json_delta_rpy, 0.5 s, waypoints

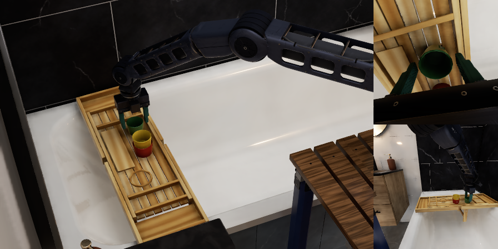R 856 579 617, 0 -1 -100, 0 -100 1, 72. Camera -748 927 2047, 71 -24 -67, -35 -94 -4

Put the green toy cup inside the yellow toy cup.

{"arm": {"position": {"x": -0.3, "y": 0.0, "z": -2.0}, "rotation": {"roll": 0.1, "pitch": -0.1, "yaw": 0.0}, "grip": 0.63}}
